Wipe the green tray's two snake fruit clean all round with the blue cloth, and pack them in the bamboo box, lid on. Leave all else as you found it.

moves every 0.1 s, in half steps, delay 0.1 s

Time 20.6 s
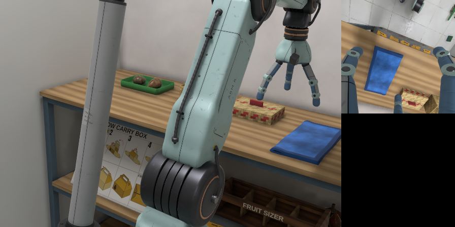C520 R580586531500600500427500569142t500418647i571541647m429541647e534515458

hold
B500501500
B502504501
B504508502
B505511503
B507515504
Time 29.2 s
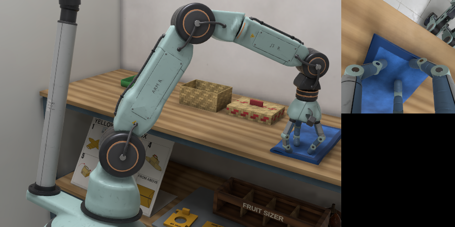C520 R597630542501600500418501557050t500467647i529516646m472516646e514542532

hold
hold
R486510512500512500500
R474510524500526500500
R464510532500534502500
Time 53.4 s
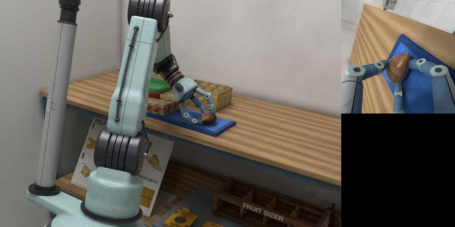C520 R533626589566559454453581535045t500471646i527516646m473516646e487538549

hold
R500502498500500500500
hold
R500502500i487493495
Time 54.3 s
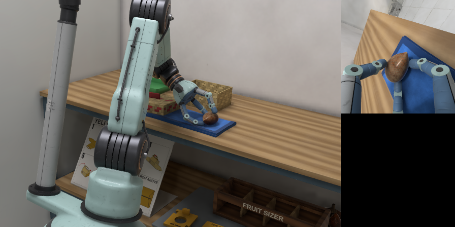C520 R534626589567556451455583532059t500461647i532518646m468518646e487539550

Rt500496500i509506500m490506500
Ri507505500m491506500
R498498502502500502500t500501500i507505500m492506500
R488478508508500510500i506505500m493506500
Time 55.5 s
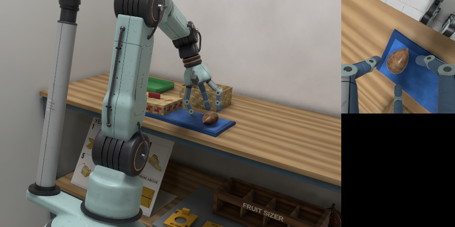C520 R533618588526596492422526557077t500454647i540524646m460524646e478529519

R514494484544496542500
R514496484544496542500
R514496486542496540500
R512496490536496534500
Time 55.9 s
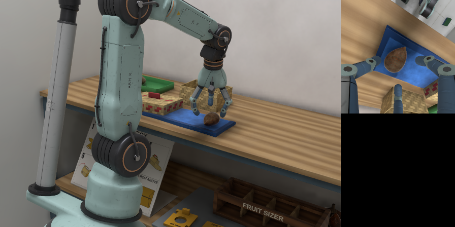C520 R535618585494597525420480556077t500454647i540523646m460523646e473529521

R510498494526496524500
R504500496514498514500
hold
hold
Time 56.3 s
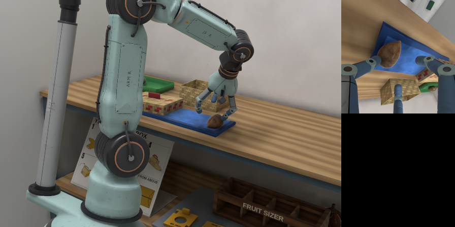C520 R537617584479589540424459550077t500454647i540523646m460523646e476530525

R500500500
hold
R502500498500502500500t500505500i496497500m504497500
R504504492500510500500
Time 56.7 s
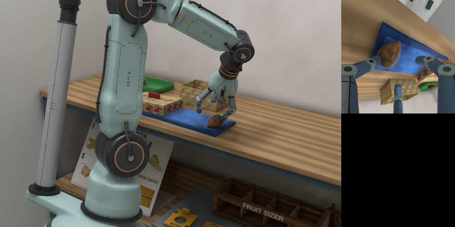C520 R537617584479589540424459551075t500455647i539523646m460523646e476530525

R508506482500518500500t500505500i496497500m504498500
R512508476500524498500t500505500i496498500m504498500
R512510476500526498500t500505500i496498500m504498500
R508516486500522500500t500505500i496498500m504498500
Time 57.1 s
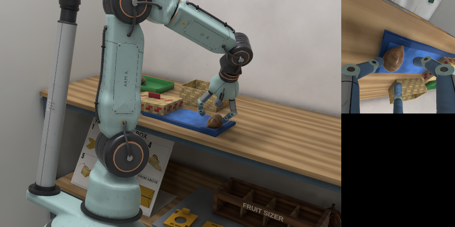C520 R539619579487589543433460562063t500461647i535520646m465520647e472530524

R504524498500514500500t500506500i496498500m504498500
R502528506500508500500t500506500i496498500m504498500
R498526510t500506500i496498500m504498500
R498516508t500506500i496498500m504498500
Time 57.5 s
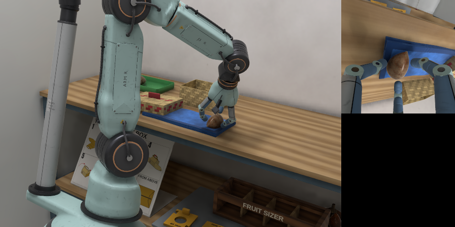C520 R540624580489589544438459567052t500468647i530518646m469518647e474530524

Rt500506500i496498500m504498500
Rt500501500i500499500m500499500
Rt500504498i494496498m506496498
Rt500509496i489493496m511493496
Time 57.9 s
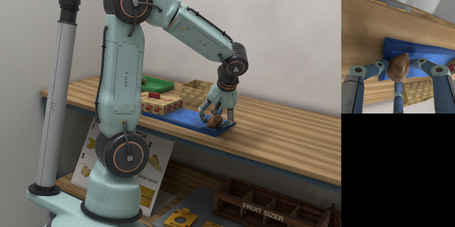C520 R540625581489589544438460567049t500471647i529517647m471517647e474530524

Rt500512496i486492495m515491495
Rt500511496m514492495
hold
hold
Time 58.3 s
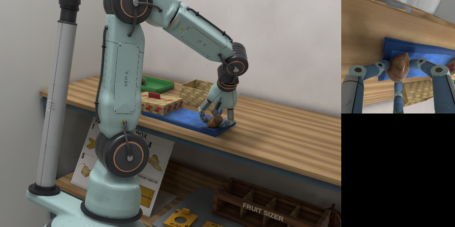C520 R540625581489589544438460567045t500472646i527516646m472517646e474530524

R496496504498498502500
R484480518494494508500m512492496
R472470538488490516500
R462480552476482532500
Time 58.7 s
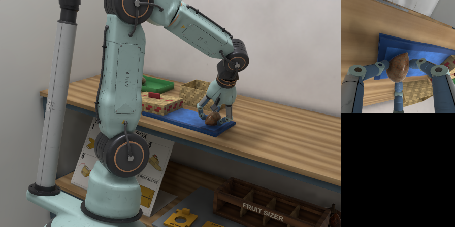C520 R536621584482590539437459566045t500472646i527516646m473517646e476530525

R458496560468474544500
R458506564464470548500
R456508562462470548500
R454508562462472548500
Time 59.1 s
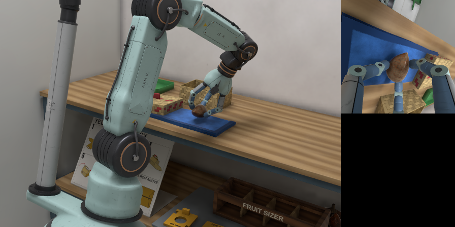C520 R525621597447585506438457565045t500472646i527516646m473517646e497537540

R456510560464474544500
R464508548468476536500
R472506536476482528500m511491496
R484504518488492516500
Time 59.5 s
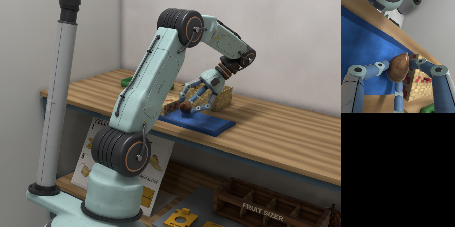C520 R517622606429566476438456565045t500472646i527516646m473517646e509551558

hold
hold
hold
R506510496
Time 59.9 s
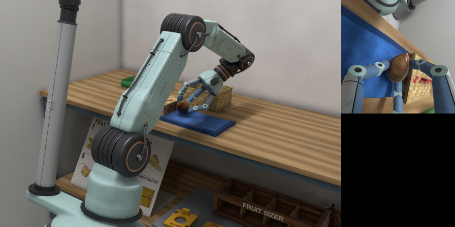C520 R516622607427564475438456565044t500472646i526516646m472516646e510552559

R512520492502502500500
R520516486504502498500
R524504480506502494500
R520500480512504486500
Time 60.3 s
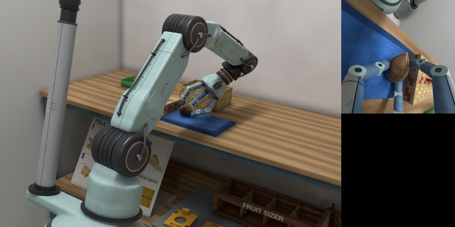C520 R520625604428566477438455565044t500473646i527516646m473517646e511552558

R510498482520506480500
R500498484524506476500
R498498484524506474500
R498498486524508474500
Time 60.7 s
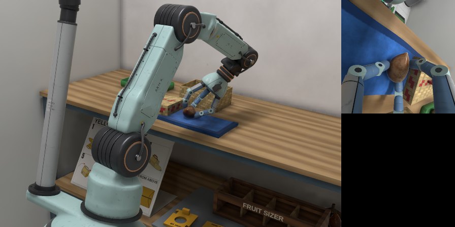C520 R521625601439579493434455560045t500473646i527516646m473517646e503542548

R496498486524508476500
R496500486524508476500
R498500486526508474500
R496500484526508474500
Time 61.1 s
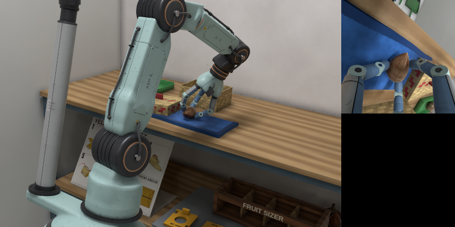C520 R521625599455588513429456555044t500473646i527516646m473517646e491534535

R496500484524508476500i488492496m511490495
R496500486526508476500
R496502486526508476500
R496502486526508476500
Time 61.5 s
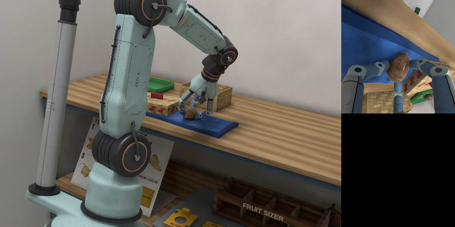C520 R520625596473590534425458551044t500472646i526516646m472516646e478530524

R496500486526508476500
R496500486526508478500
R496502486526508478500
R496502486524508476500
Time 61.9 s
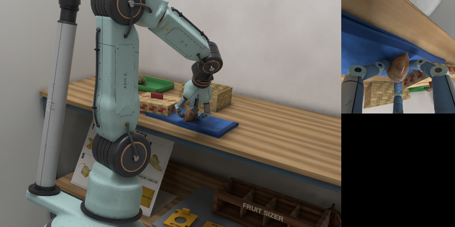C520 R520625594490584553421461547044t500472646i526516646m472516646e466529515

R498500486522508474500i490491496
R506498486508508476500
R512498488492508476500
R514498492484506480500
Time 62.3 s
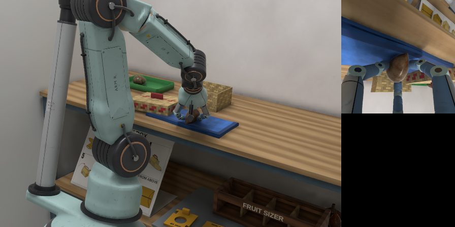C520 R522625591509580559418473550044t500472646i526516646m472515646e458530506

R512498494480506482500
R512498498478506486500
R510498500480506486500
R508500500478506488500
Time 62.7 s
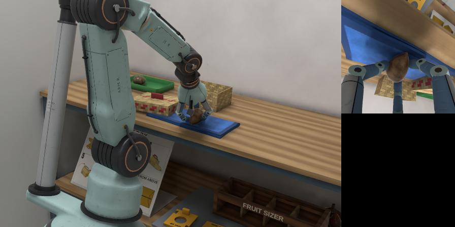C520 R524624590521586546418491556044t500472646i526516646m472515646e462530502

R506498500476506488500
R508500500474506486500
R510500500470508484500
R512500500468508484500m512492496
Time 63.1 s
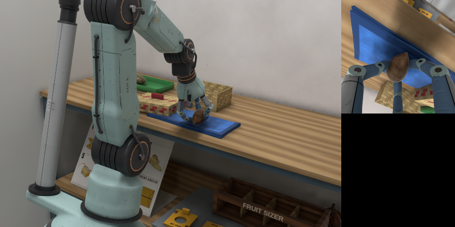C520 R526624589532591527420511560044t500472646i526515646m472515646e470529503

R514502502468508484500
R512504502468508482500
R510504502470508482500
R510504500470508482500
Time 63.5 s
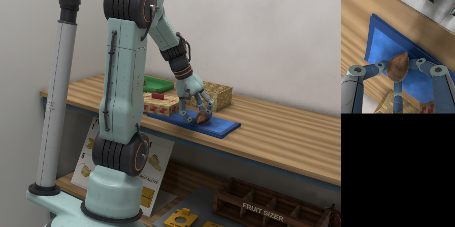C520 R529624589545589503427535559044t500472646i527515646m472516646e479529513

R512506500468508482500
R512506500468508482500
R512506500468508482500
R510508500468508484500
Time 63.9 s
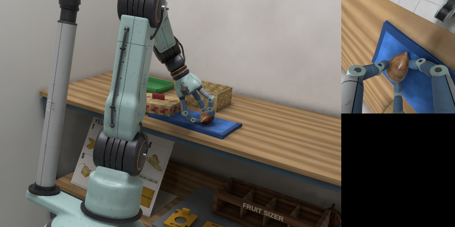C520 R532625589557580480437558552044t500472646i527515646m473516646e484531527

R510508498468508482500
R512508498468508482500
R512510498468508482500
R512510498474506486500
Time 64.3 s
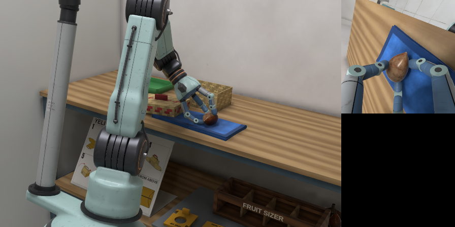C520 R535625588565564459449577540044t500471646i527515646m473515646e486536542

R510508496478506488500
hold
hold
hold
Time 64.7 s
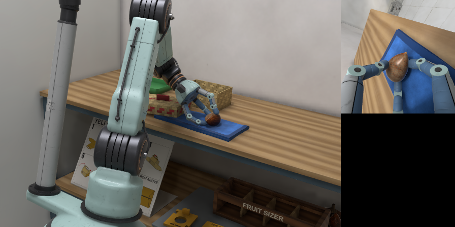C520 R536626588568556452455583533044t500471646i527515646m473515646e487538549

R500504498t500508497i492494497m508494497
R500504498498500500500t500503499i497498499m503498499
R500502498t500499500i501501500m499501500
Rt500497500i503502500m497502500
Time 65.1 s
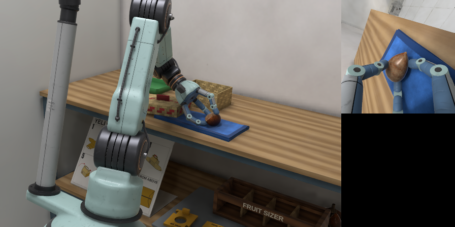C520 R536626588568555452455583533046t500470646i527515646m472515646e487538549

Rt500496500i505503500m496503500
Rt500484499i513508500m487508500
Rt500483500i510507501m490506501
Rt500487500m492505501
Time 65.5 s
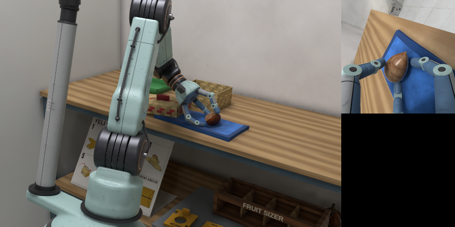C520 R536626588568556452455583533068t500456646i536520646m465520646e487538549

Rt500497500i505504500m494504500
Rt500502500i505504500m494505500
R498498502502500502500i506504500m493505500
R488478510508500510500i506504501m494505501
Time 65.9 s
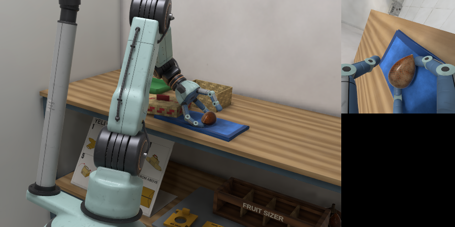C520 R536626588567556452455583533074t500453646i538521646m461522646e487538549

R480458514516500520500i505504501
R488464504528498532500i501502500m499501500
R504480492538496540500i498499500m502499500
R512486484542496544500m503498500
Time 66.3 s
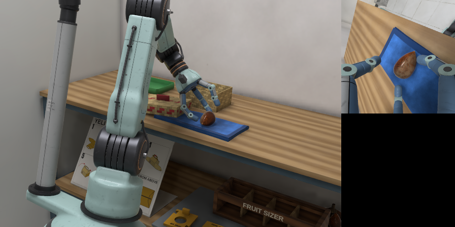C520 R533619589552578466437562547080t500454646i542525647m458525647e485533533

R514490484542496544500i498498500
R514492486544496544500
R514492484544496544500
R514494482544496542500
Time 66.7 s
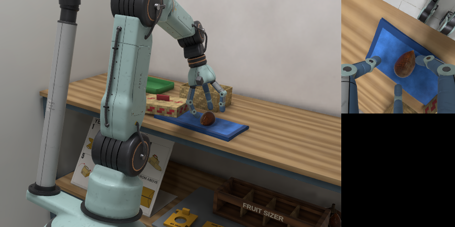C520 R535618586522597496421520558077t500454646i540523647m460524647e478529519

R514494484544496542500
R514496486544494542500
R514496486542494540500
R512498490534496532500
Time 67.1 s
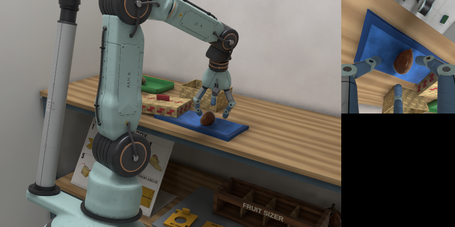C520 R538617584491595528420476555077t500454646i540523647m460523647e473530522

R508498492528498526500
R504498496516498514500
hold
hold
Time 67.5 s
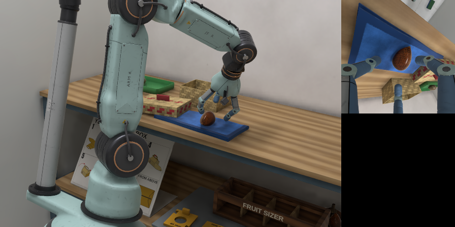C520 R539617583479589540423460550077t500454646i540523647m460523647e477530526

hold
R488516508500492500500t500505500i496498500m504497500
R476530514500486500500
R478536516498488500500t500505500i495498500m504497500
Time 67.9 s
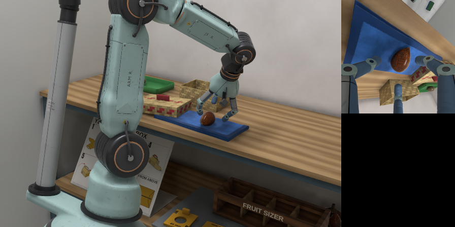C520 R536620585477589539421460545071t500457646i538522647m462522647e478530526

R486534514t500505500i495497500m505497500
R494522508t500505500i495497500m505498500
Rt500505500i495497500m505498500
R500500500t500505500i495497500m505497500
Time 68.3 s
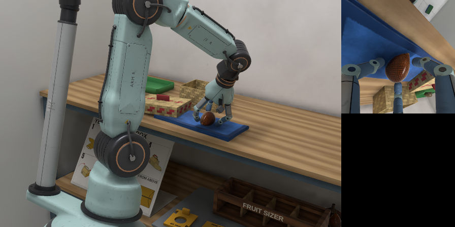C520 R534625586476589538419460544059t500463647i533519647m467519647e480531526

Rt500505500i495497500m505497500
Rt500505500i495497500m505497500
Rt500505500i495497500m505497500
Rt500502500i499500500m505497500
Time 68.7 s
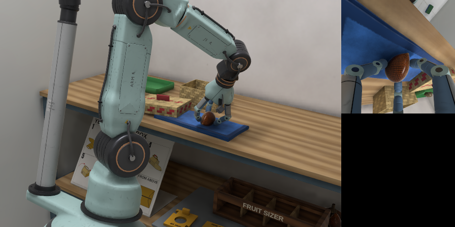C520 R534625586476589538420460544049t500468647i528517647m472517647e480531526

Rt500503499i495497498m505497498
Rt500508498i489494496m510494496
Rt500512496i485491494m514491494
Rm513492495
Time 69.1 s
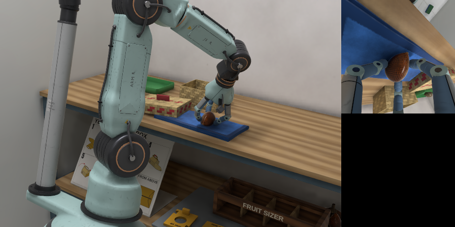C520 R534625586476589538420460544046t500469647i526515646m474515646e479531526

Ri487492495
hold
R500496502500500502500
R492482514496500506500
R486468528488498510500
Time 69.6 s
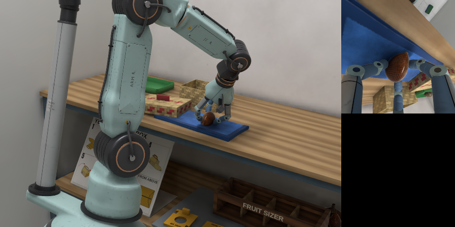C520 R534624587475589538420459544043t500470646i525515646m475515646e480531527

R484476534472496522500
R486496534460496532500
R490506534456494538500
R488506534456494542500i490493496m510492495
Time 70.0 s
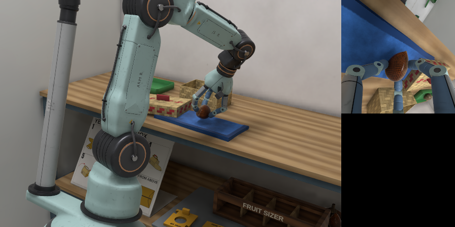C520 R530620593458590515426457552043t500470646i525514646m475515646e494535536

R486508532458496542500
R486510530460496540500
R490508524468496534500
R492506518478496524500
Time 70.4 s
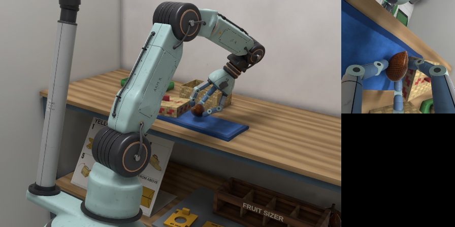C520 R526621599434574486437456564043t500470646i525514646m475514646e510548552

R494502508488498514500
hold
hold
R504512496502500500500i490493496m509492496
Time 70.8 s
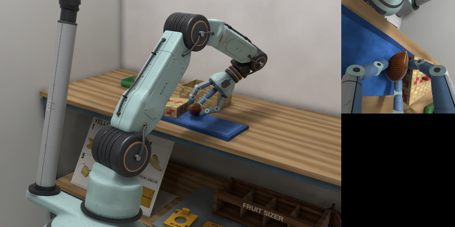C520 R525622601428566480440456567043t500470646i525514646m475514646e512551556

R510522492
R520514484504502498500
R526504478506502492500
R518500478512504486500
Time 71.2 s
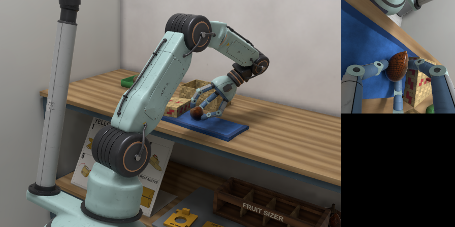C520 R528624598429568482440455566043t500470646i525514646m475514646e513551554

R506500482520506480500
R500498484524508474500
R498498484524508472500
R496498484524508472500
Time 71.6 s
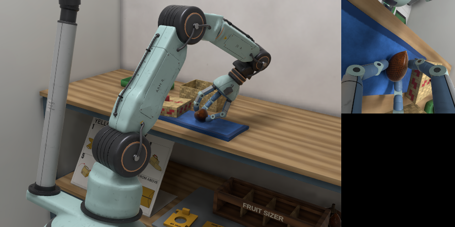C520 R530624595440580496436454562043t500470646i525514646m475514645e504541544

R496498486526508474500
R496500486526508474500t500511496i490492496m508491497
R496500484526508474500
R496500484524508474500
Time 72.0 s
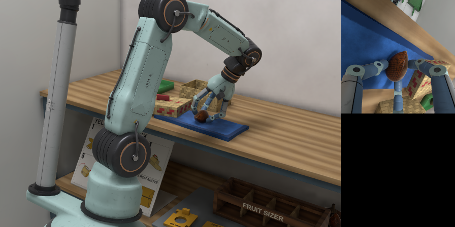C520 R530625592457588517431455557043t500470646i525514646m475514646e491534533

R496500484524508474500
R496502486526508474500
R496502486526508474500
R496502486526508474500
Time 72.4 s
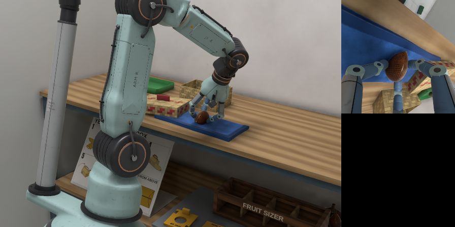C520 R529625589476590537426458553043t500470646i525514646m475514646e477530524

R496502484526510474500
R494500484526510476500
R496500486524508474500
R502500486514508474500
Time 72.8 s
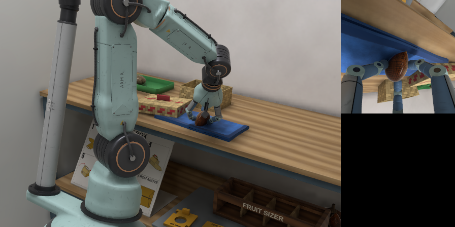C520 R529624587496583556422462550043t500470646i525514646m474514646e463529517

R508498486504508474500
R512498488492508476500i492491497
R514498490480508480500
R514498494476506482500
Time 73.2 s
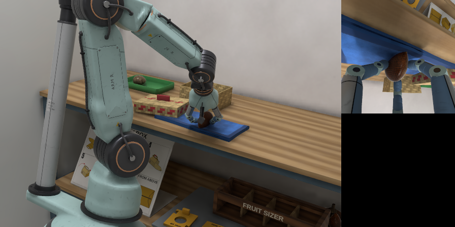C520 R531624584514582556419477554043t500470646i524514646m474514646e456530511

R512498498476506486500
R508498500476506488500
R508500500476506488500
R508500500476506488500
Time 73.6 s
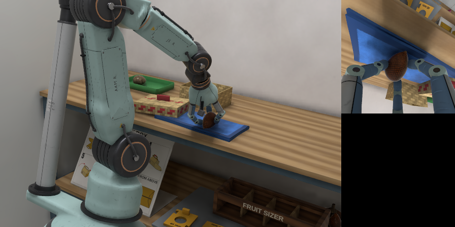C520 R534624583526588539420496560042t500470646i525514646m474513646e460530506

R508500500474506488500
R510500500472508486500
R512502500468508484500
R512502502466508484500
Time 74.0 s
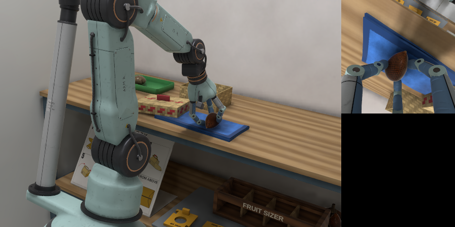C520 R536624582536591520424517563042t500470646i525513646m474513646e469529507

R512502500466508484500
R512502500468508482500
R512504500468508482500
R512504500466510482500
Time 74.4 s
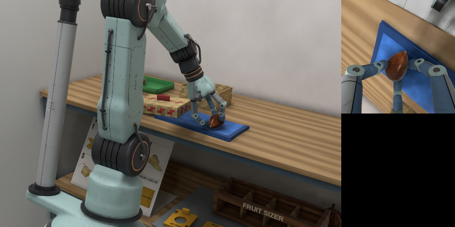C520 R539624582549587494432542560042t500470646i525513646m475513646e479529517

R512504500466508482500
R512506500468508484500
R512506500468508484500
R512508500468508482500
